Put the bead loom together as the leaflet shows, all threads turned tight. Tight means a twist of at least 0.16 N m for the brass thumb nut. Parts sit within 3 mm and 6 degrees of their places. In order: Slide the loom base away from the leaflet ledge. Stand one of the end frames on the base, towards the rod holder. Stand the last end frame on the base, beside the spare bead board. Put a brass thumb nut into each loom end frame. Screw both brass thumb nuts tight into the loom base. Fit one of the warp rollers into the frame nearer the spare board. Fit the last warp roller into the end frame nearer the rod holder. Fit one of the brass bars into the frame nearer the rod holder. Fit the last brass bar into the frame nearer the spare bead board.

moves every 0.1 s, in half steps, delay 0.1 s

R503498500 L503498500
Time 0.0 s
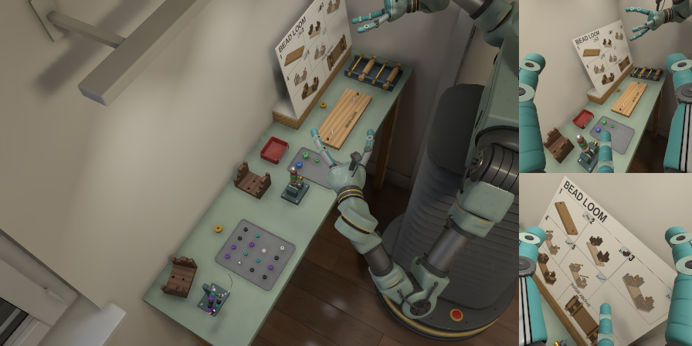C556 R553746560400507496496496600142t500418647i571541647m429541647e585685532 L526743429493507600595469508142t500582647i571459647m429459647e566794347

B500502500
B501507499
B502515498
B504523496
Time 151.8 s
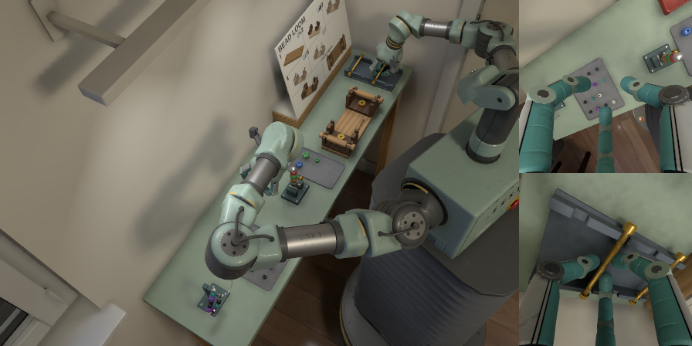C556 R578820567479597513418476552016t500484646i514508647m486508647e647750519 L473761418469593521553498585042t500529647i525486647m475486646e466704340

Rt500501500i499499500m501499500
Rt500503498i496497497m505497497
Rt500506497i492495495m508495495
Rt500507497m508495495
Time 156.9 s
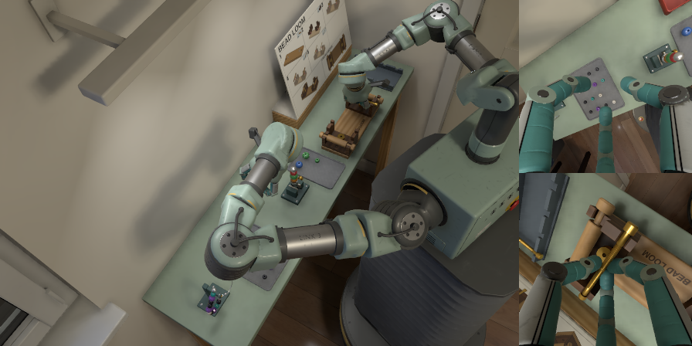C556 R555808523521591535451541423007t500486646i508507645m492507645e606726517 L473761418469593521553498585042t500529647i525486647m475486646e466704340

Rt500496500i504501500m496501500
Rt500494500i508503501m492503501
Rt500495500i508503501m492503501
Rt500496500i507503501m493503501
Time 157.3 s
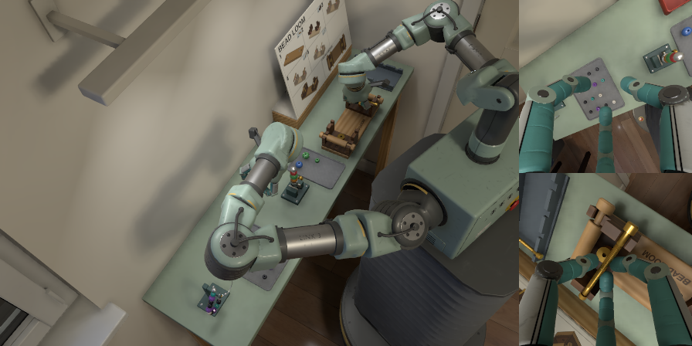C556 R555808523521591535451541423020t500480646i514510645m486509645e606726517 L473761418469593521553498585042t500529647i525486647m475486646e466704340

Ri505502501m495502501
Ri503501501m497501501
R501488496
R496470489
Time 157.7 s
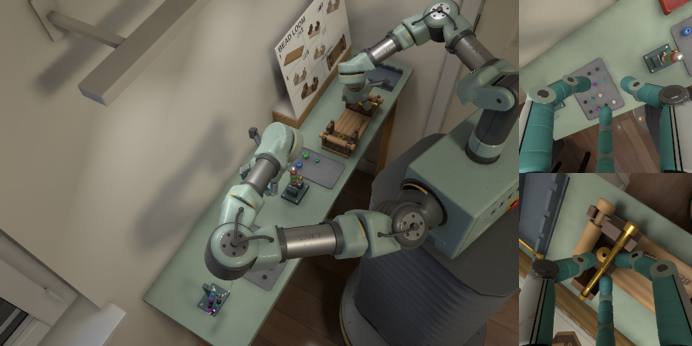C556 R555808523521591535451541423028t500478646i519511646m481511646e606726517 L473761418469593521553498585042t500529647i525486647m475486646e466704340

R492446485500506506500t500501500i499499500m501499500
R490428484501514514500t500505499i495496498m506496498
R497426503501526535500t500501500i499499500m501499500
R507436538500538558500t500504499i495497498m505497498
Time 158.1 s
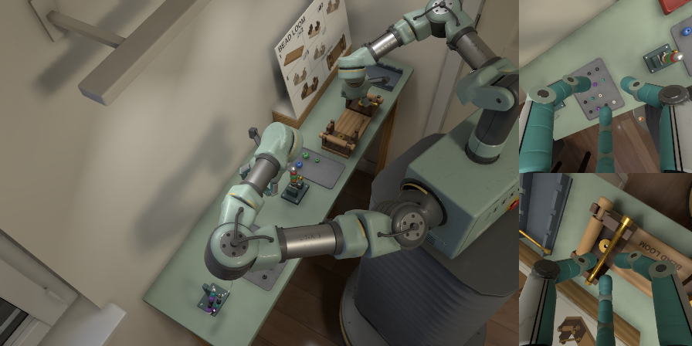C556 R553798521517592534443538427021t500481646i516509645m484509645e608720517 L473761418469593521553498585042t500529647i525486647m475486646e466704340

R522456579499552578500t500498501i502501501m497501501
R533476612498566588500
R542492636498580582500
R546506650494592569500i502501501
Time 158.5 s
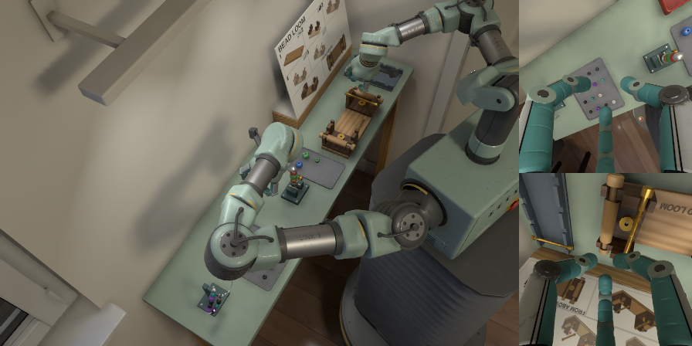C556 R556793537485593533412503453025t500480647i517510646m482510646e635729522 L473761418469593521553498585042t500529647i525486647m475486646e466704340

R542518657486598554500e558558497
R541532659475602545500
R533544646464596543500
R526556627454584545500
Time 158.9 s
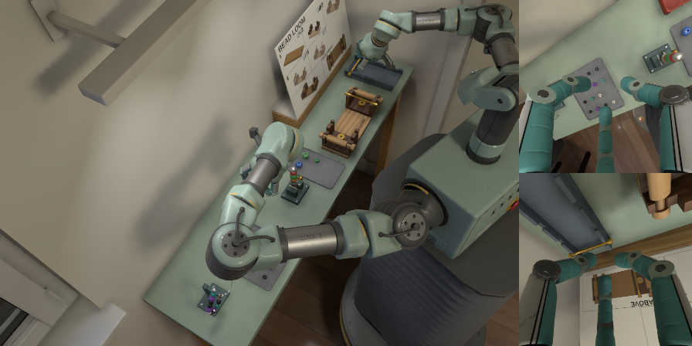C556 R562797563478592533404473510026t500479647i518510646m482510646e642738521 L473761418469593521553498585042t500529647i525486647m475486646e466704340

R515558597458566543500
R505554562467548535500
R498538530482530524500
R495520509491514513500
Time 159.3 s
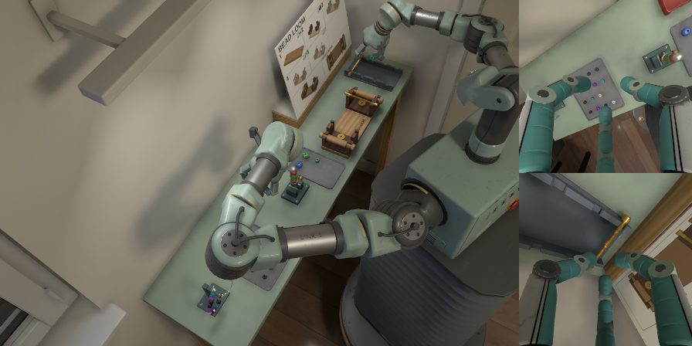C556 R564807576467592522421461547026t500479647i518510646m482510646e639747520 L473761419469593521553498585042t500529647i525486647m475486646e466704340

hold
R500498497
R500496497500500500500
hold
hold
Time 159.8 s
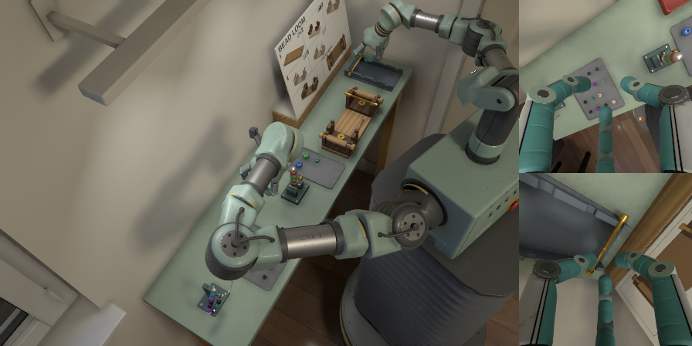C556 R563808577465591522423459549026t500479647i518510646m482510646e639748520 L473761418469593521553498585042t500529647i525486647m475486646e466704340

hold
hold
R501496496
hold
R501496496
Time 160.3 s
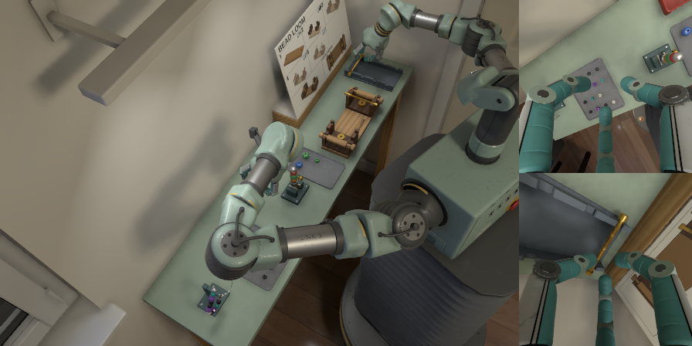C556 R563808576465591522423459549026t500479647i518510646m482510646e639748520 L473761418469593521553498585042t500529647i525486647m475486646e466704340

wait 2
R496510502
R490526505
R482544508
R478552510
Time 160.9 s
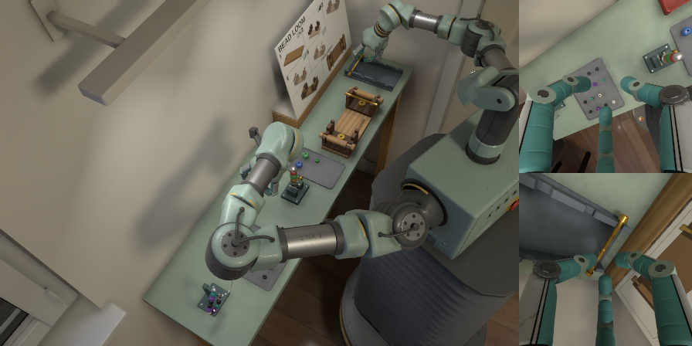C556 R562810577465591521423459549026t500479647i518510646m482510646e636750519 L473761418469593521553498585042t500529647i525486647m475486646e466704340

R479550509
R485540508t500504500i497498500m503499500
R492522503503500500500t500505500i496498500m508496500
Rt500505500i496498500m506497500
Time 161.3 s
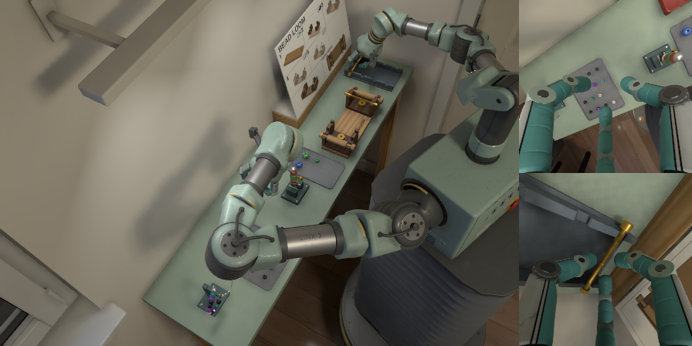C556 R558818579465591521423459549023t500481647i517510647m483510646e630754518 L473761419469593521553498585042t500529647i525486647m475486646e466704340

Rt500505500i496498500
Rt500505500i496498500m503498500
Ri496497500
Rt500503498i497498498m504497498
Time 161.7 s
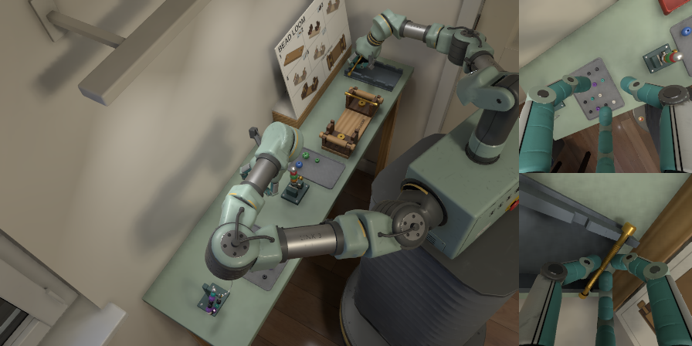C556 R558819579466591522423459548013t500486647i513508647m488507647e630754518 L473761418469593521553498585042t500529647i525486647m475486646e466704340

Rt500505496i493495495m508495495
Rt500506496i493495495m508494495
R501498498t500508496
Rt500509497i497496499m503495498
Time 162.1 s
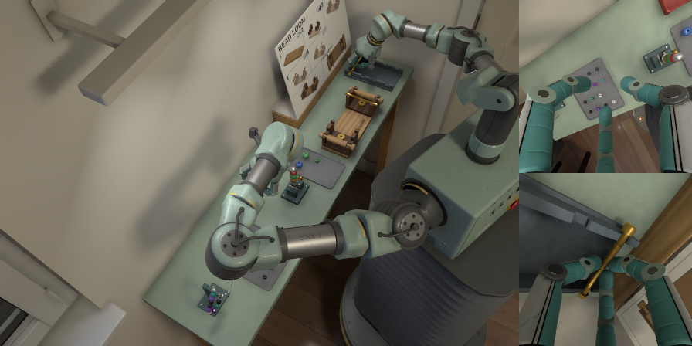C556 R558819579466591522423459549006t500486646i508506644m493506644e630754518 L473761418469593521553498585042t500529647i525486647m475486646e466704340

Ri498496499
Rt500508497i499496499
hold
Ri499495499m502494498
